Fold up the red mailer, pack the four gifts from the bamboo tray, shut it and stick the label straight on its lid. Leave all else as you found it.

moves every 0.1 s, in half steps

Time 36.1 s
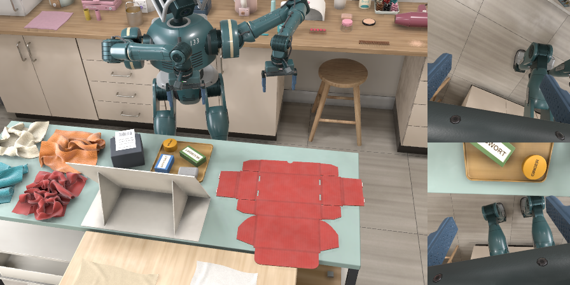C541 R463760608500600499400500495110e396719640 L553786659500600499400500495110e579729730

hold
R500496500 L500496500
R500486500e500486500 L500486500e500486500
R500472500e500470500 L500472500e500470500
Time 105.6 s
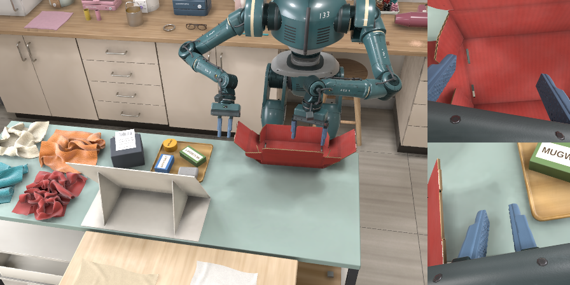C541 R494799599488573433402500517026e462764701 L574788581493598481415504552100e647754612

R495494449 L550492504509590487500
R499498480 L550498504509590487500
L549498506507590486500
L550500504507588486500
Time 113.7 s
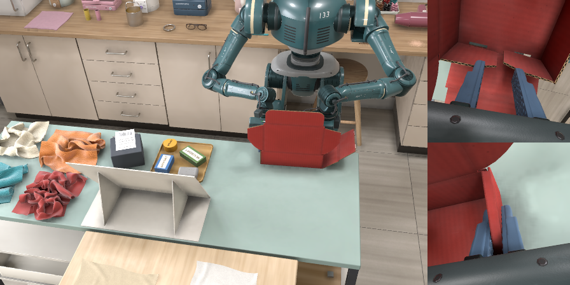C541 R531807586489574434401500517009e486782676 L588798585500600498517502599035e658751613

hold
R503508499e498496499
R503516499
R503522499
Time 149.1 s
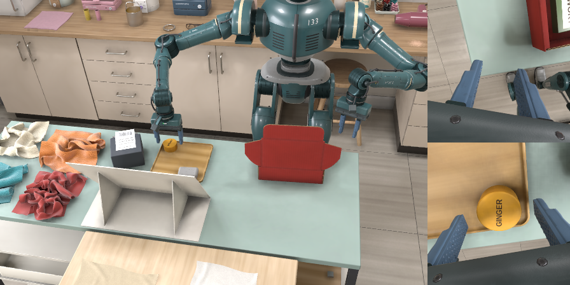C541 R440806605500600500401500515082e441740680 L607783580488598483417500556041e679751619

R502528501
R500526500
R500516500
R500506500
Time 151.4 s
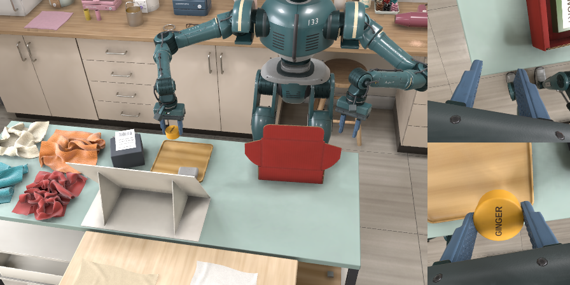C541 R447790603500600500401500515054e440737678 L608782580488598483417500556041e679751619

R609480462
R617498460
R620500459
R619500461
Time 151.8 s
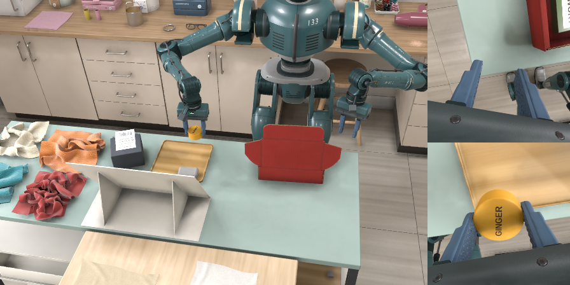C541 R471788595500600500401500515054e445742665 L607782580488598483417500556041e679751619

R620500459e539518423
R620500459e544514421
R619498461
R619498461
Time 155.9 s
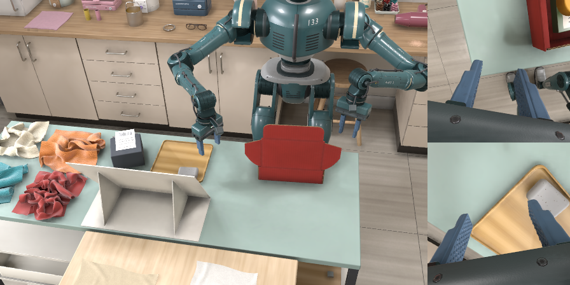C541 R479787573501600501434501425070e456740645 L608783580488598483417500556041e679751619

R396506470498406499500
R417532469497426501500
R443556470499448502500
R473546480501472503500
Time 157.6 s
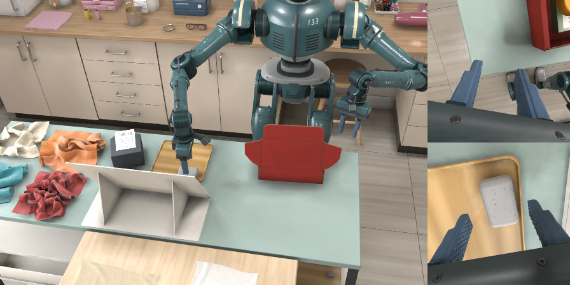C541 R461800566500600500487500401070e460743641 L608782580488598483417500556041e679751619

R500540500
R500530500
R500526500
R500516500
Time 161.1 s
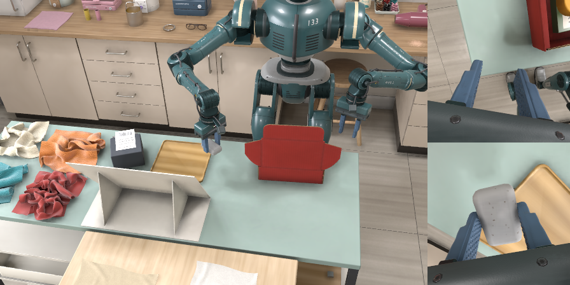C541 R487787575499600499420499441045e457741644 L607782580488598483417500556041e679751619

R601500525501588498500
R602500524500588500500
R608500514500578500500
R615502504500562500500e552512453
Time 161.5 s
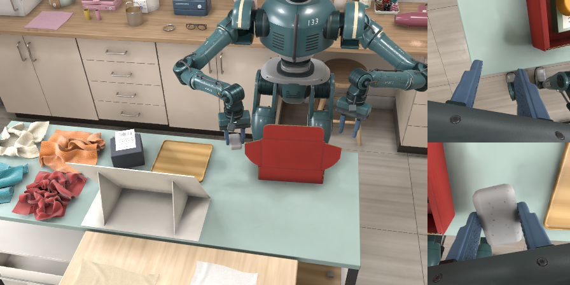C541 R508787580500600500400500497045e463746639 L607782580488598483417500556041e679751619

R619500487501538498500e568508444
R616498473501518498500e580504440
R613504467e588504443
R609512466e588502450
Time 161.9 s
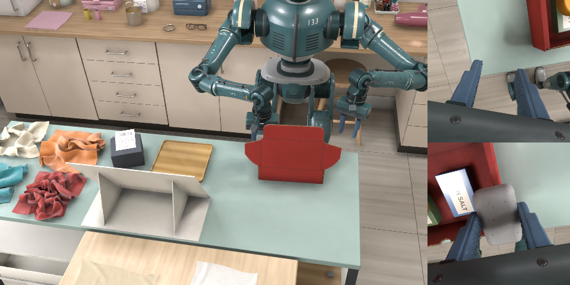C541 R530788577500600501401500515045e480747627 L607782580488598483417500556041e679751619

R584542471e570512470
R554572480
R523568491
R507542497
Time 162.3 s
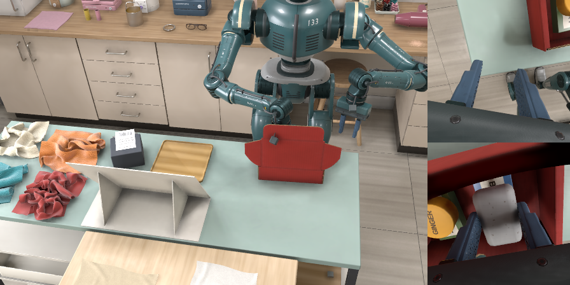C541 R546799572500600501401500515045e491751623 L607783580488598483417500556041e679751619

R498528499
R497526501500500500516
hold
R500504500
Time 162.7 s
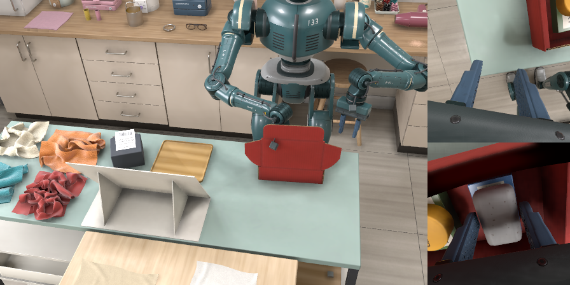C541 R546804572500600501401500515056e492754624 L607783580488598483417500556041e679751619

hold
hold
hold
R498450503497498501500
R492400512497492501479
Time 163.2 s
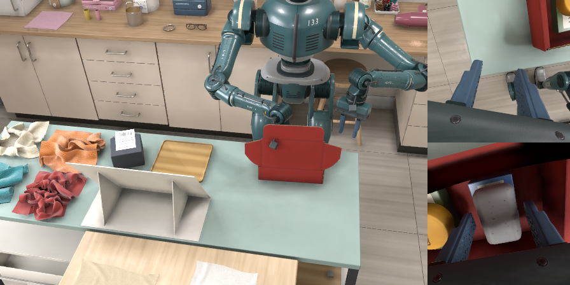C541 R546803572500600501401500515061e491752624 L608783580488598483417500556041e679751619

R471384526493476503500
R448402540491456506500e426436514
R430418548487442508500e410430527
R423426552487436508500e402426543
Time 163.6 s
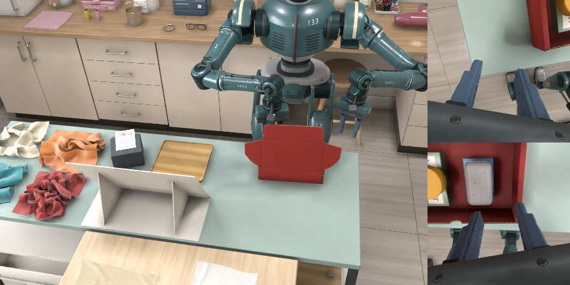C541 R536779579498600492401497487040e477740626 L607782580488598483417500556041e679751619

R420432555489434510500e406440556
R424434550490438508500e421452558
R452460533494460506500
R482486512
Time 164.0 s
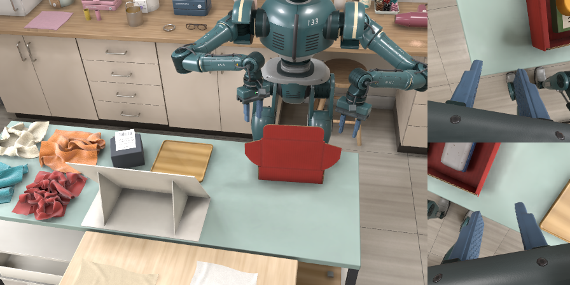C541 R523767588497599483413489452040e461730637 L607783580488598483417500556041e679751619

R499500502
hold
R497498501500496500500 L498496499500504500500
R487488494499476504500 L495476489499524494500
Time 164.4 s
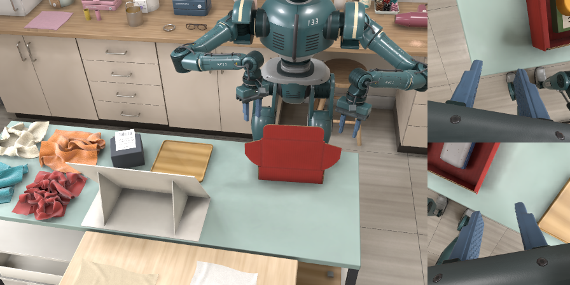C541 R522766589498598483415489448040e461730637 L607782580488598483418500557041e679751619

R477476485502454508500 L493454481496546488500
R470472480503442509500 L489444476495556485500e476462463
R471472479502440508500 L489442476495558485500e484438463
R475472469502440504500 L489442476495560485500e484432466
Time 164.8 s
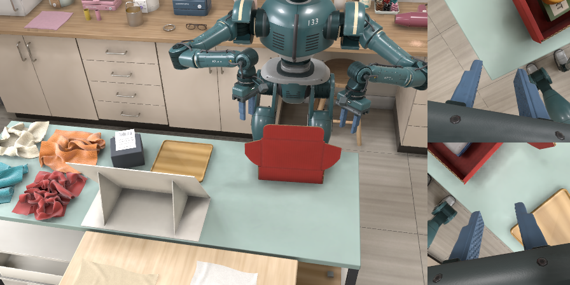C541 R516761585498599483441485421040e459727638 L606772575492598484444509583041e675743612

R481476456503440499500 L490442475495560485500e485432471
R495486432504448486500 L485446468496560488500e477444473
R507498409508456474500 L477450459500558493500e470450473
R515506400509464468500 L465466441506548506500e463468473
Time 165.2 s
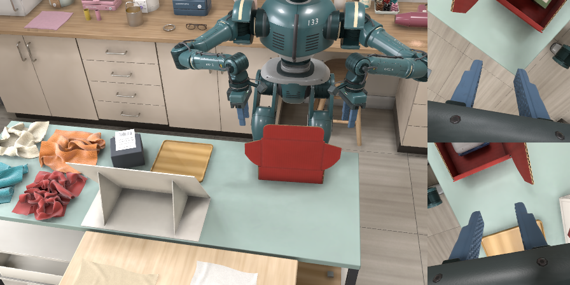C541 R514757574509599487471490405040e463726634 L603761570494599484480514597041e671731606

R520510403509472468500 L454482424512538518500
R517508434505484477500 L448498415517528525500
R509504472 L444506410518520531500
L459508439513512523500
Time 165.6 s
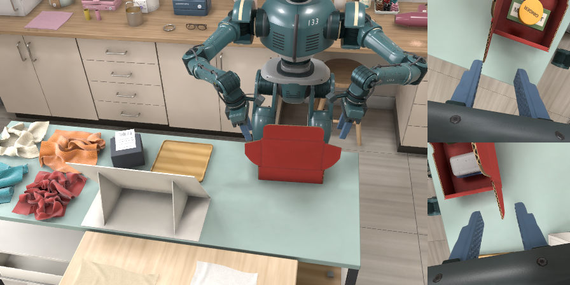C541 R518759558529596497487500401040e473727627 L594758554478598497505504600041e659730599

R500500500
L498502496
hold
R500502500500500500496 L500502500500498500495
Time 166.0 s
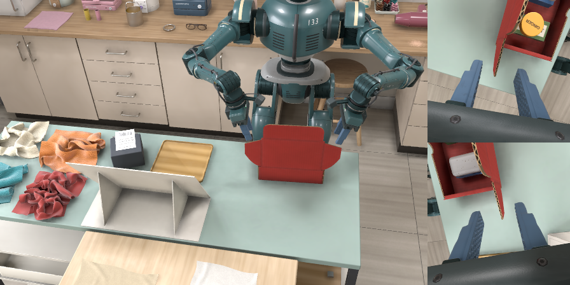C541 R518759558529596496487500401040e473727627 L590758548471596502509500600041e656731598

R504516501 L496516502
R509532504497500501494 L494532506497498501494
R514542504 L491544503497498501500
R513544502 L489544502497498501500
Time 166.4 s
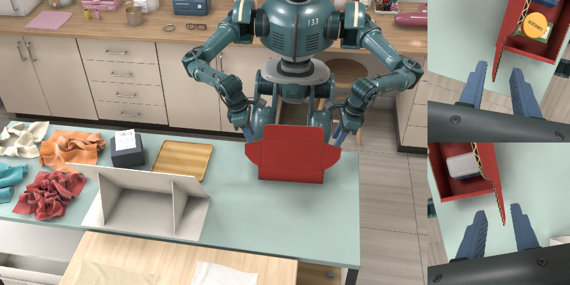C541 R520764559529596495487498401030e472730628 L589764549471596501507502600030e656734599

R514544497 L486544500
R514544497500500500470 L487542501500500500470
R508530498 L492528502
R503512499 L497512501
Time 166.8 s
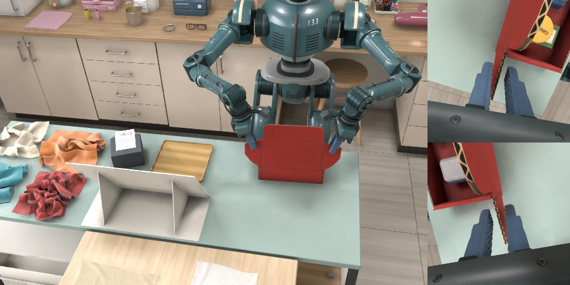C541 R522773558529596495487498401012e473734627 L586772549471596500507502600012e656738599

hold
hold
hold
R502500501500502500500 L500500500500498500500
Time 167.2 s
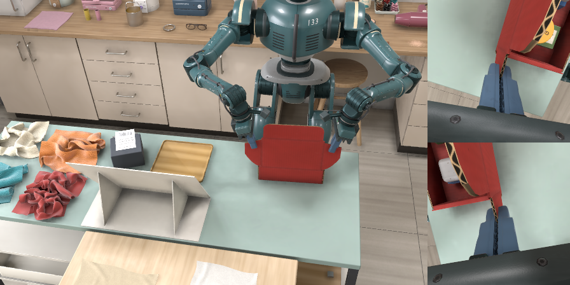C541 R522773558529596494486498401002e473735627 L586772549471596500507502600002e656738599

R504500505500522500500 L499500504500476500500
R505500511500548500500 L498500511499448502500e525500509
R506500513500562500500e471500522 L496500514499432502500
R508500513500566500500 L493500514499428502500
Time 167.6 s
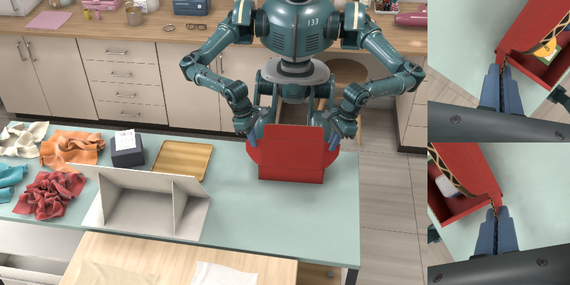C541 R523773560526595484454498411002e469735630 L586772551472595489470502595002e660738601

R510500511501566498500 L491500513502428501500
R511500512501566498500 L490500515502428501500
R512500510501566498500 L490500512502428501500
R513500509500568500500 L488500511499428502500
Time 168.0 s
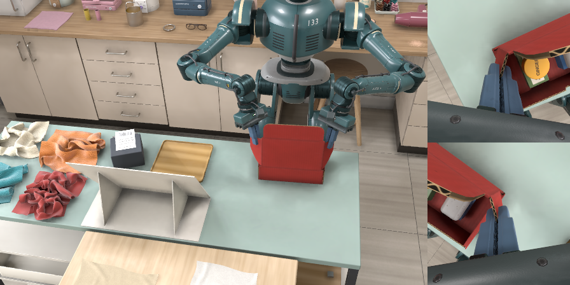C541 R525773562517595474418499443002e467736632 L584772554480595477426501567002e660739601

R514500507500568500500 L486500510499430502500
R516500505501566498500 L485500509500430500500
R515500503501566498500 L484500506502428501500
R516500501501566498500 L483500503499428502500e455498485
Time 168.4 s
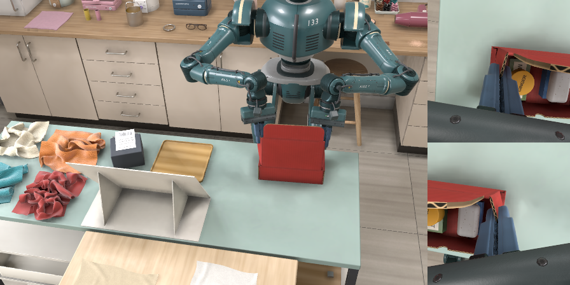C541 R528773563503595469401499488002e470736630 L581773555493595470402500521002e654740599

R514500500501566498500 L483500503499428502500e452496485
R516500498501566498500 L484500502499430502500
R515500495501568498500 L488500500500452500500
R515500495501564498500e541494474
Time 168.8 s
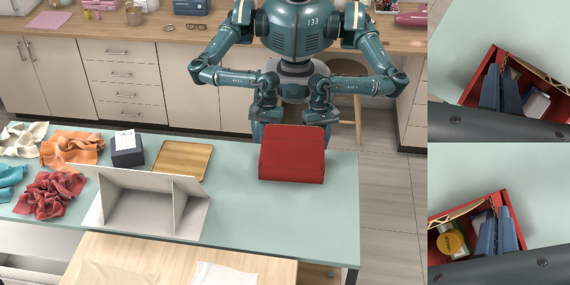C541 R530773563491595470405501530002e477737625 L579773556505595470402499482002e645740596

R509500497500544500500
R506500499500518500500
R502500501500504500500 L499500502498500499500
hold
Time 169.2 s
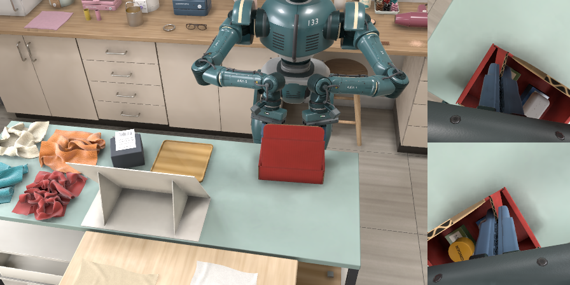C541 R531773563485595472412501548002e481736623 L579773556505595469402499480002e645740596

hold
hold
R502508516481494504500 L505506515480506501500
R502516533460488510500 L508514532459512504500
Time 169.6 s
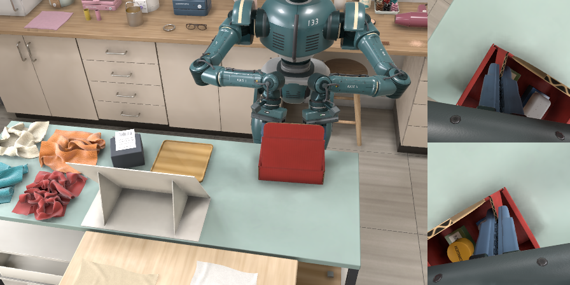C541 R532774565485591462411504546002e479736624 L579773558503592460402496483002e646741597

R505522544452486511500 L510520540449514505500
R504524538453486513500 L509522537450514503500
R503528535453486513500 L509526534450514503500
R503530535454488515500 L509528534451514501500e532526524
